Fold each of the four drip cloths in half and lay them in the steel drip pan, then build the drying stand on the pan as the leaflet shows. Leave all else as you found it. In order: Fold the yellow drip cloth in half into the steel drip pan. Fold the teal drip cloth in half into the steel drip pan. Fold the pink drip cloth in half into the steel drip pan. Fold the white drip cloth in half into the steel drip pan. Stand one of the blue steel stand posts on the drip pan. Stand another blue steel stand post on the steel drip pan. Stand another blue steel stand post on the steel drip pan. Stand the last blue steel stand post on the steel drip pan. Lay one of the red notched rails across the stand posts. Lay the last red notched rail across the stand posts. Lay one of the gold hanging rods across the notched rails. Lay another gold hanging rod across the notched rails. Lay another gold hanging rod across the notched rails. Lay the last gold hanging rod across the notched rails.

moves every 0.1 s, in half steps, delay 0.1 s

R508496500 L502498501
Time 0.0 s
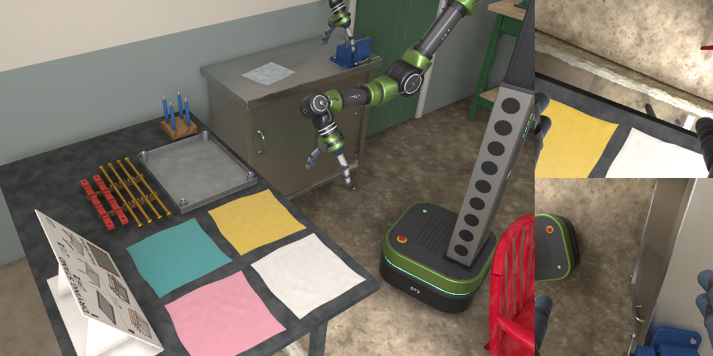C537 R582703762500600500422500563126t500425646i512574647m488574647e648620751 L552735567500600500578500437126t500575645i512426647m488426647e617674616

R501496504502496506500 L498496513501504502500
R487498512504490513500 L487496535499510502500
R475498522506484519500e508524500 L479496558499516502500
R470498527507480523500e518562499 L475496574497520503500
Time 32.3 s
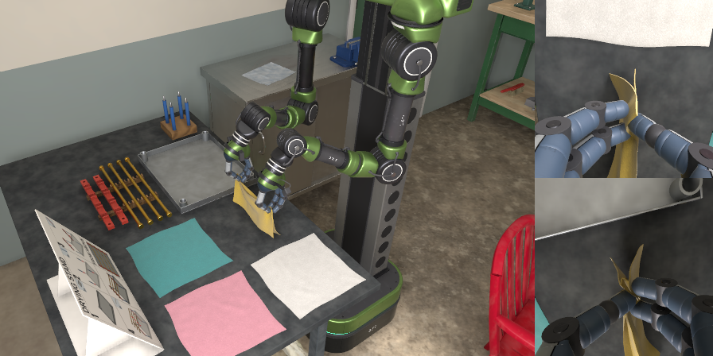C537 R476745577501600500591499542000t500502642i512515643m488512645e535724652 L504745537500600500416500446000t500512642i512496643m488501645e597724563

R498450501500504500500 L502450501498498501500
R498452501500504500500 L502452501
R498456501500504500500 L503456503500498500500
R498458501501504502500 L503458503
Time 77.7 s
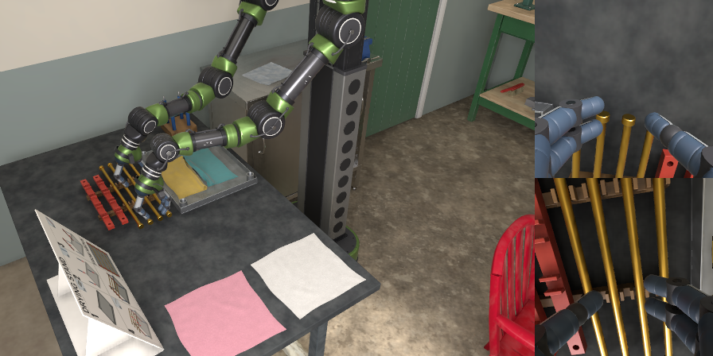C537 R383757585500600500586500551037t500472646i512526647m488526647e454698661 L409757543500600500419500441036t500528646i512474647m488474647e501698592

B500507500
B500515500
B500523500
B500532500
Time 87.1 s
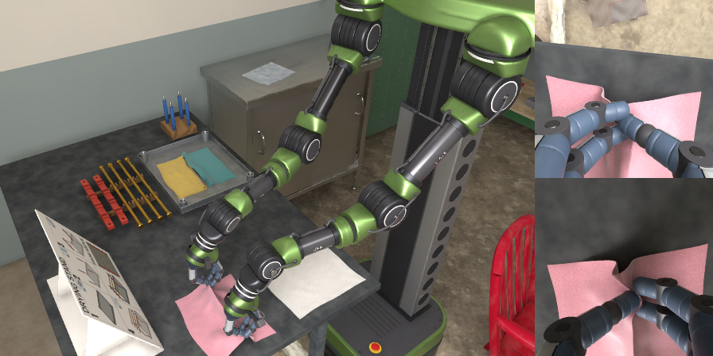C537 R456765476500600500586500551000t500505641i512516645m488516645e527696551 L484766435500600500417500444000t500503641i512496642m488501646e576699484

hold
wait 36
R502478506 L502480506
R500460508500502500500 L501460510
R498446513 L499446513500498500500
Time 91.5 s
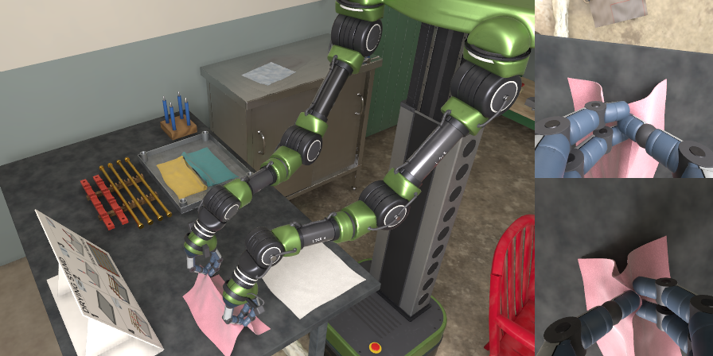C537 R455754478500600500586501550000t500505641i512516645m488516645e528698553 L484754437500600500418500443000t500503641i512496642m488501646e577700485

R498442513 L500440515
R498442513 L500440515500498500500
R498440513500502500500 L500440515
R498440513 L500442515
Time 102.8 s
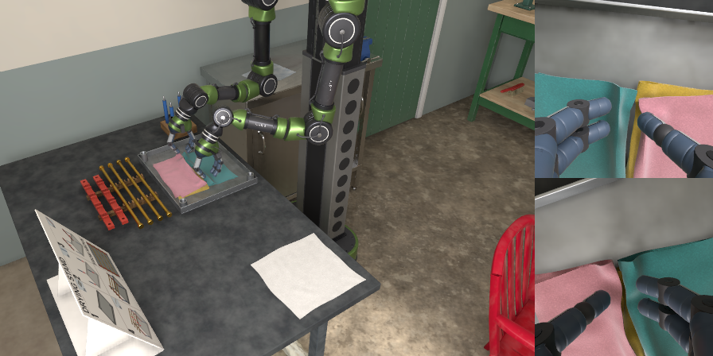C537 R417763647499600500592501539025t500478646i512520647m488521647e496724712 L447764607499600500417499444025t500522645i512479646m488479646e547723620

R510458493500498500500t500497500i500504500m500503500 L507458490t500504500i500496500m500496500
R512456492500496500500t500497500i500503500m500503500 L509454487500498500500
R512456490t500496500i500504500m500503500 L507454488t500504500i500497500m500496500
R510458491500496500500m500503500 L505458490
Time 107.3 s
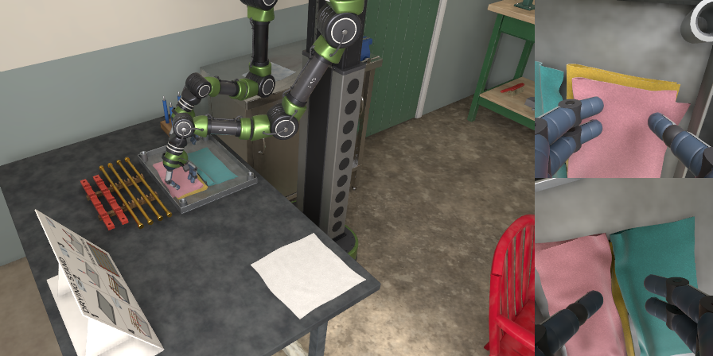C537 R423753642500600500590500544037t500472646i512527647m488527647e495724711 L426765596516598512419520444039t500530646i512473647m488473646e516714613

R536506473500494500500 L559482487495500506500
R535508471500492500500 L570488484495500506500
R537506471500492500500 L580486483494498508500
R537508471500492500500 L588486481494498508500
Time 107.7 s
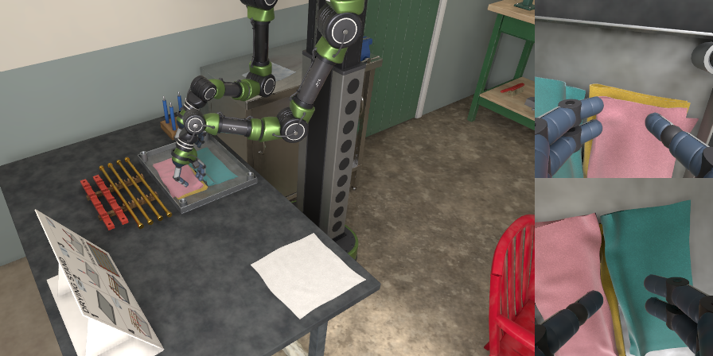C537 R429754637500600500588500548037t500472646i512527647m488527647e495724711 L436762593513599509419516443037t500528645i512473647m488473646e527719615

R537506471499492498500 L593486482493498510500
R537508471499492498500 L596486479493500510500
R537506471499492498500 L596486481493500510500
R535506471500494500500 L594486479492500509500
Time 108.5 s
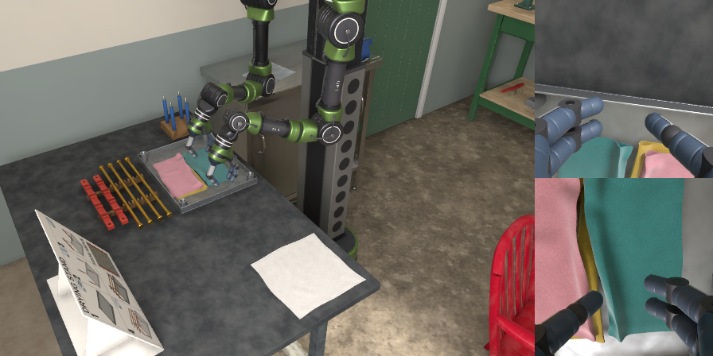C537 R440757628500600501584500555037t500472646i512527647m488527647e495724711 L465758587501600502419502441037t500528645i512473647m488473646e558724621

R516502489 L541494492497500503500
hold
hold
hold
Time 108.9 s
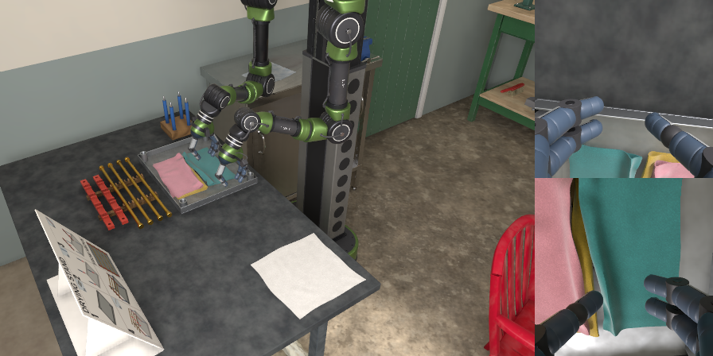C537 R442757627500600500583500555037t500472646i512527647m488527647e495724710 L470757586500600500419500442037t500528645i512473647m488473646e564724622

hold
hold
hold
B500503500
B500510500
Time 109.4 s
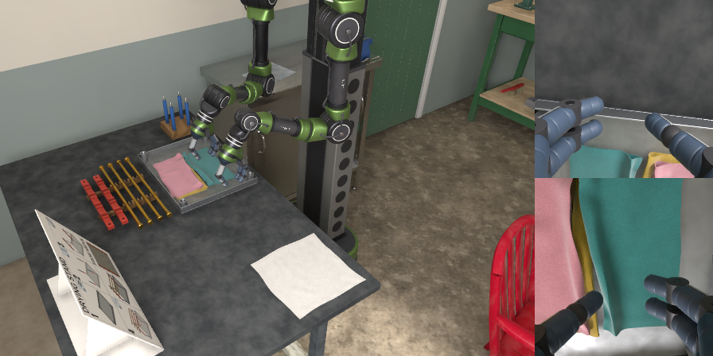C537 R442757627500600500583500555037t500472646i512527647m488527647e495724710 L470757586500600500419500441037t500528645i512473647m488473646e564724622

B500519500
B500528500
B501535500
B501542499
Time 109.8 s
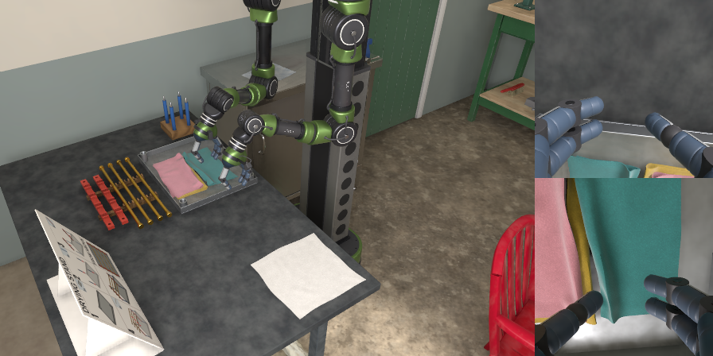C537 R447757619500600500583500555037t500472646i512527647m488527647e501724702 L476757577500600500419500441037t500528645i512473647m488473646e570724614

B500549499
B500555500
B500559500
B501564500
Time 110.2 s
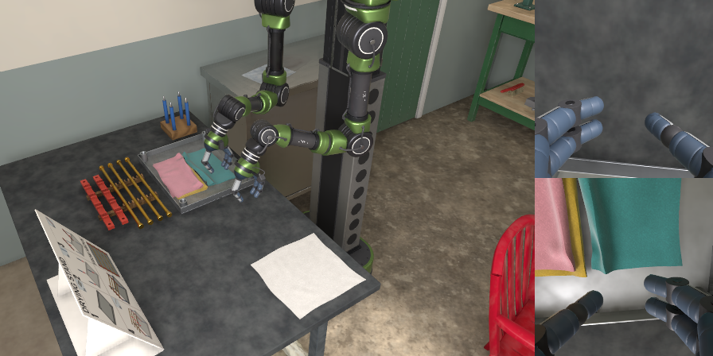C537 R460757601500600500583500555037t500472646i512527647m488527647e513724684 L488757559500600500419500442037t500528645i512473647m488473646e582724596

B501568499
B501571499
B500572499
B500574500
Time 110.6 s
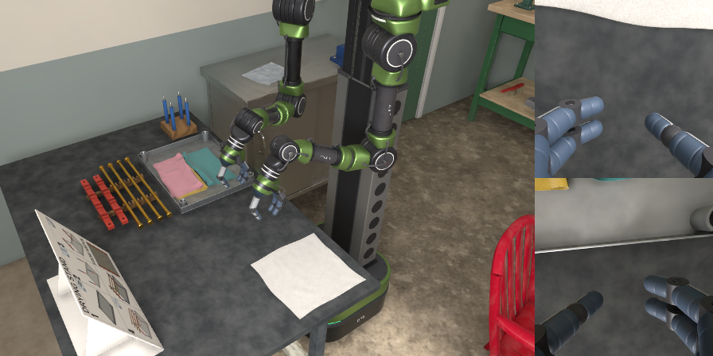C537 R476757577500600500583500555037t500472646i512527647m488527647e529724660 L504757536500600500419500442037t500528645i512473647m488473646e598724572

B501574500
B501573500
B501571500
B500568499
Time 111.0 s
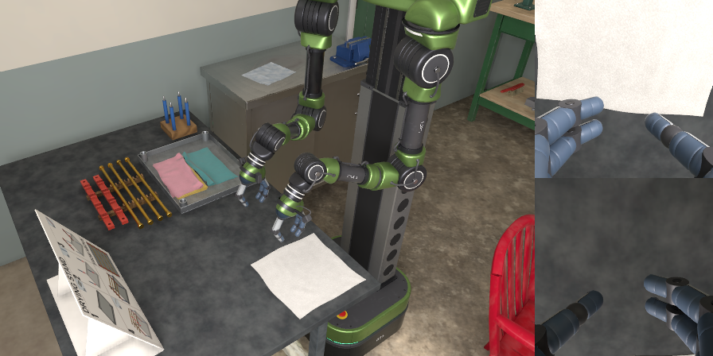C537 R495757549500600501583500555037t500472646i512527647m488527647e546724635 L523757508500600501419500442037t500528645i512473647m488473646e615724547

B500565499
B500560500
B501555500
B501549500
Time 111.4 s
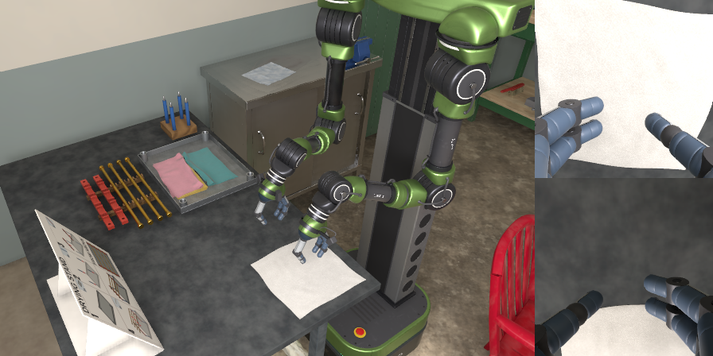C537 R509757529500600501584500555037t500472646i512527647m488527647e561724615 L537757488500600501419500442037t500528645i512473647m488473646e629724526

B501543499
B500536500
B500528500
B500520500
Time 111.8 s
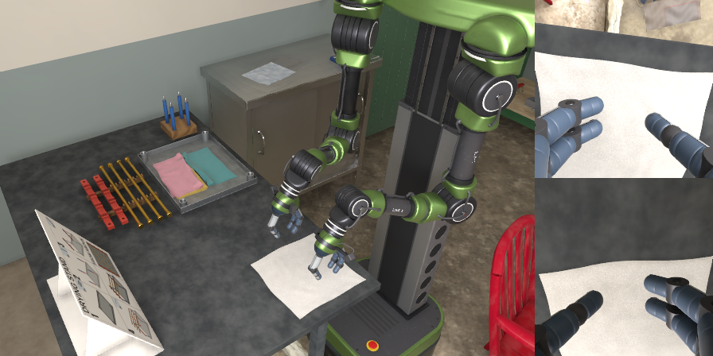C537 R516757518500600501584500555037t500472646i512527647m488527647e569724602 L544757477500600501419500442037t500528645i512473647m488473646e638724513

B500512500
hold
hold
hold
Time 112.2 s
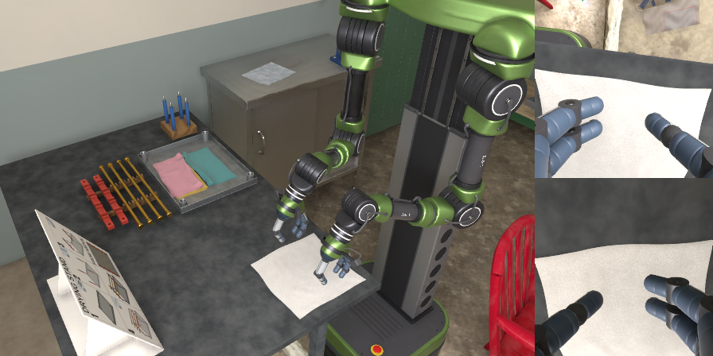C537 R518757516500600501584500555037t500472646i512527647m488527647e571724599 L546757475500600501419500442037t500528645i512473647m488473646e639724511

hold
hold
hold
R502512501 L502512501
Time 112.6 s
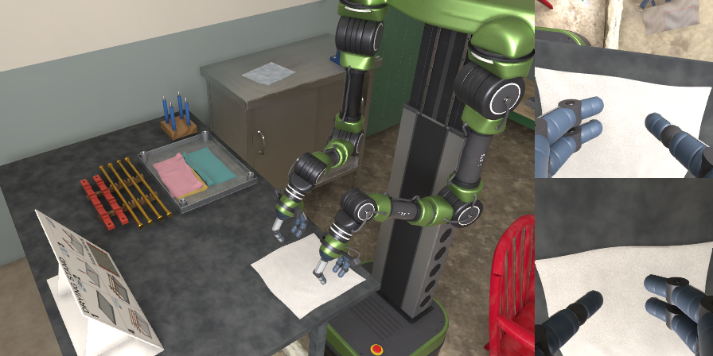C537 R518757516500600500584500555037t500472646i512527647m488527647e571724599 L546757475500600500419500442037t500528645i512473647m488473646e639724511

R501524504 L501524504
R501540504 L502540506
R501548504 L502548506500502500500
R503554503 L504552505
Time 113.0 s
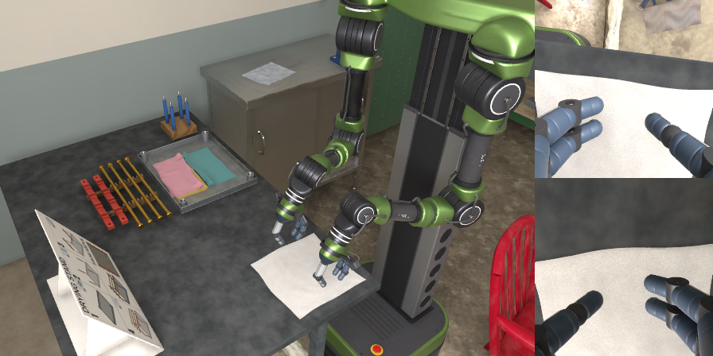C537 R518764517500600501584499555037t500472646i512527647m488527647e572724601 L546764475500600501418500442037t500528645i512473647m488473646e641724511

R503554503 L503554503
R501550504498498501500 L503550503
R501542504 L503542503498502501500
R501532504 L503530503
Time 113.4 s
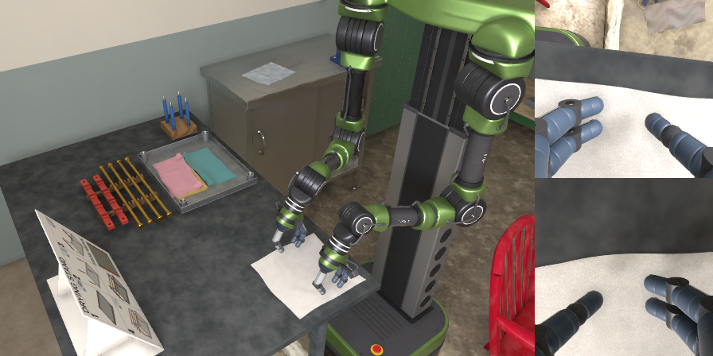C537 R518771517500600500583500556037t500472646i512527647m488527647e573724602 L546771476500600500418500443037t500528645i512473647m488473646e642724512

R502520501 L503520503
R502514501 L501512502
R502510501 L501510502
R501508502 L501508502
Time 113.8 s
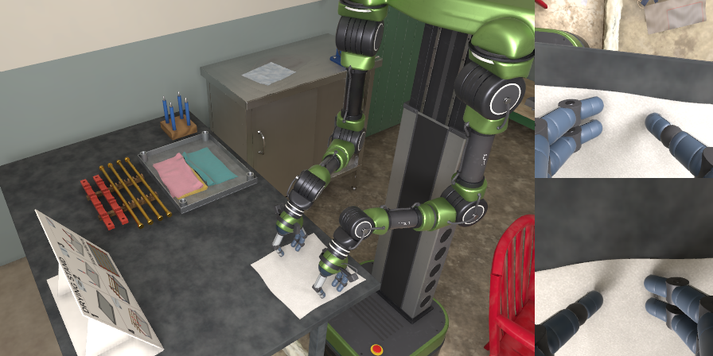C537 R518774517500600500583500556037t500472646i512527647m488527647e573724603 L546774476500600500418500443037t500528645i512473647m488473646e643724512

R500508500 L501508502
hold
hold
hold
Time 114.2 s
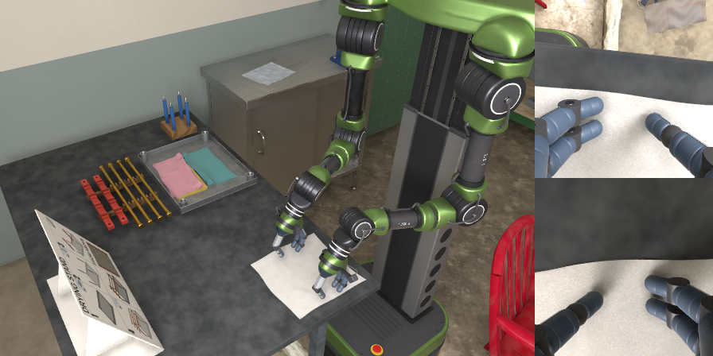C537 R518775517500600500583500556037t500473646i512527647m488527647e573724603 L546775476500600500418500443037t500528645i512473646m488474646e643724512

Rt500504500i500495500m500495500 Lt500496500i500503500m500504500
Rt500505500 Li500504500
Lt500495500
Rt500506500i500494500m500494500 Lt500495500i500504500m500505500
Rt500506500m500494500 Lt500495500i500505500m500505500
Rt500506500i500499500 Lt500495500m500505500
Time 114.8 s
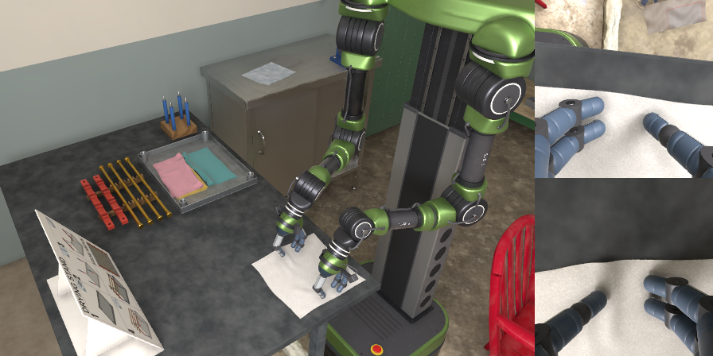C537 R518774517500600500583500556031t500477646i512526647m488525647e573724603 L546775476500600500418500443032t500525646i512474647m488478646e643724512

Rt500506499i500499499m500498499 Lt500499500i500501500m500505500
Rt500506500 Lm500505500
Rt500505500 Lm500505500
Rt500505500i500499500m500499500 Lt500501500m500505500
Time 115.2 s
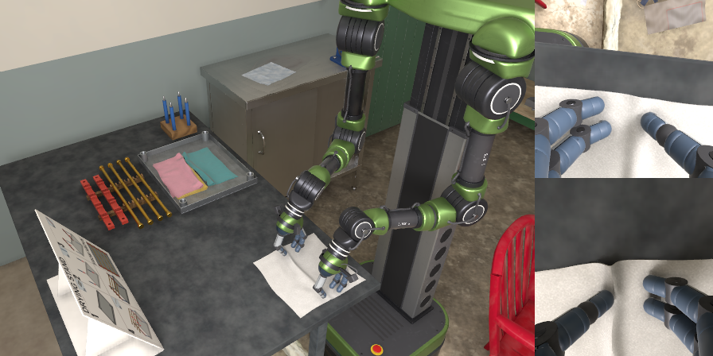C537 R518775517501600500583500556025t500484646i512526647m488525647e573724603 L546775476500600500418500443028t500524646i512474647m488483647e643724512

Rt500506500 Li500501500m500505500
Lm500505500
Rt500505498i500496499m500495499 Lm500505500
Rt500515493i500487497m500487497 Lm500506500
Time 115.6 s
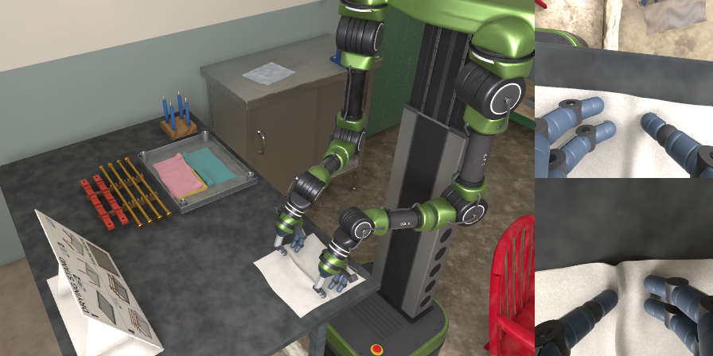C537 R517774517500600499583501556021t500487646i512525647m488524647e573724603 L546775476500600500418500443026t500524646i512474646m488487647e643724512

Rt500523487i500480494m500481494 Lt500494498i500504499m500505498
Rt500522487i500480493m500480493 L500506500t500484495i500511497m500512495
Rt500514492i500486495m500486495 Lt500476490i500518494m500519491
R501500502m500487495 Lt500478490i500518494m500519491
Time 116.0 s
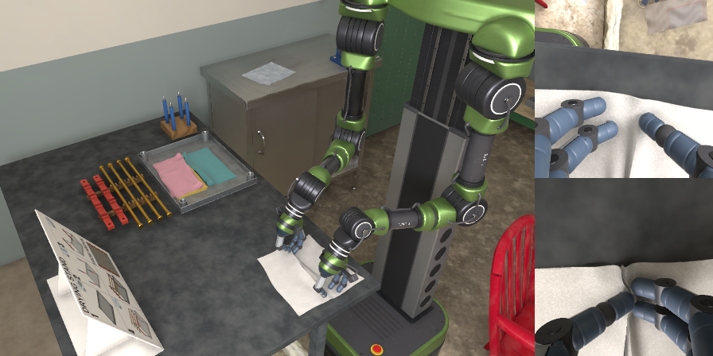C537 R518775517500600500583500556000t500501639i512514644m488514644e573724603 L546775476500600500418500443013t500515643i512478645m488492645e643724512

Rt500511495i500488496 Lt500485493i500515495m500513494
Ri500488496m500487495 Li500509498m500510496
Ri500487495 Lt500491497i500506499m500511496
Rt500511494 Lm500512495
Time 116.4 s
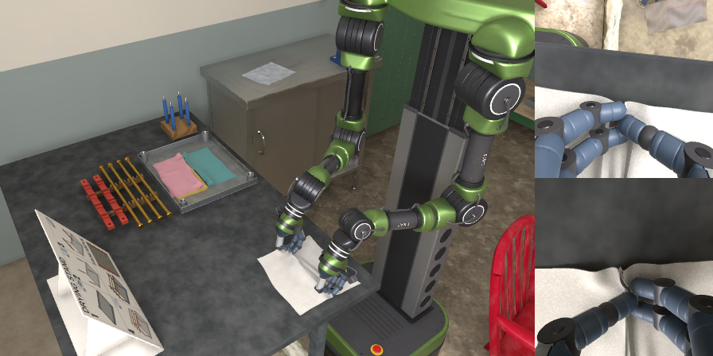C537 R518775517500600500583500556000t500503639i512514644m488513644e573724603 L546775476500600500418500443000t500504639i512494641m488500643e643724512

Ri500486495m500486495 Lt500490496i500506499m500512495
Lt500489495m500513494
Li500507498
Rt500512493m500486494 Lt500488494i500507497m500514493
Rt500513493i500486494 Li500508497
R501498502 L502498501m500514493
R501490502 L502490501t500488494m500514493
R501482502i500485494m500485494 L502480501
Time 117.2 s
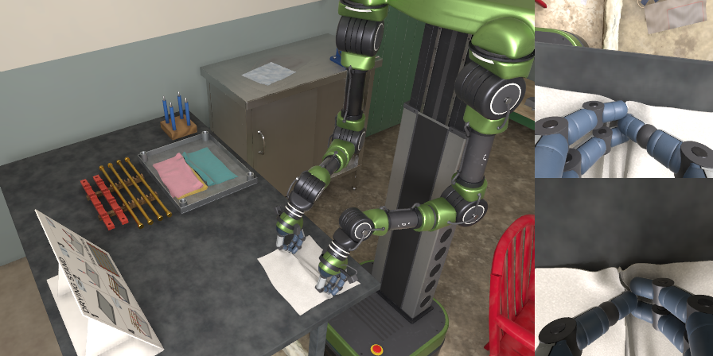C537 R518775517500600500583500556000t500503640i512514645m488513645e573724603 L546775476500600500418500443000t500503640i512495642m488502644e643724512

R501472502 L500472500t500487494i500508497m500514493
R502466501t500511493 L501466502m500515493
R502462501t500512493 L501462502m500515492
R502464499i500488495m500488495 L502464501t500507505i500495504m500498502
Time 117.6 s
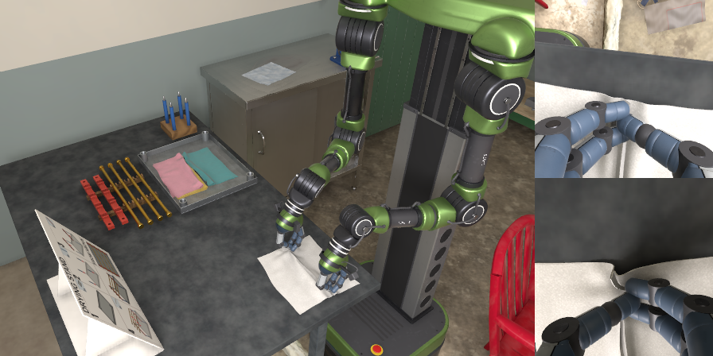C537 R518771517500600500583500556000t500505639i512510644m488509644e573724603 L546771476500600500418500443000t500502640i512496643m488502645e643724512

R500468500 L502468499t500505505i500497504m500498502
R500476500m500487495 L502476499t500503504i500498503m500494501
Rt500512492m500487494 Lt500499502i500502501m500496500
L501494502t500498499i500503499m500501498
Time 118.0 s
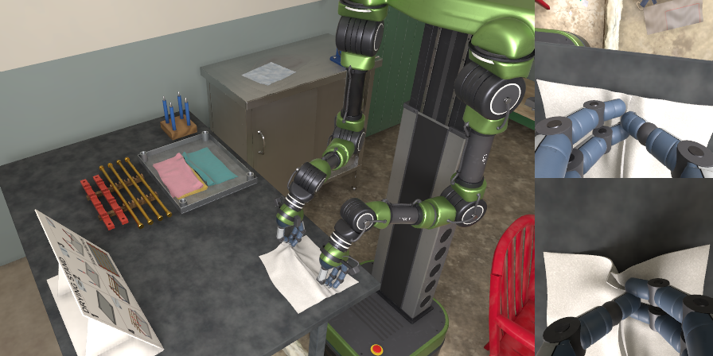C537 R518766517500600500583500556000t500505640i512510644m488509644e573724602 L546766476500600500418500443000t500505644i512493646m488498646e642724512

Rt500513492m500487494 Lt500500499i500501499m500501499
Li500501499
Lm500501500
Ri500487495 L502498499t500505501i500496500m500495500
Rm500486494 Lt500511502i500491501m500488501
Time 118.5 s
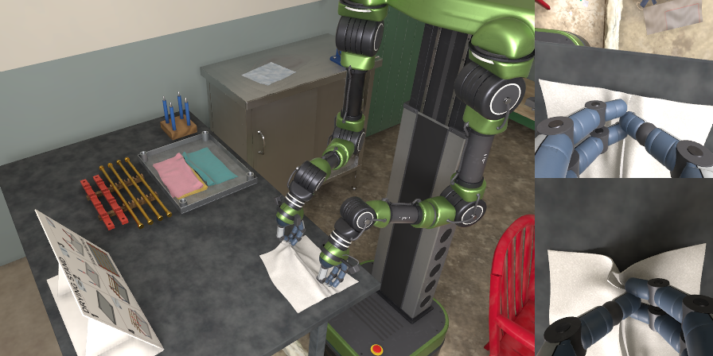C537 R518765517500600500583500556000t500506640i512510644m488509644e573724602 L546765476500600500418500443000t500507644i512493646m488496646e642724512

Lt500514502i500489501m500486501
Ri500487494 Li500491501m500488501
Lm500493500
hold
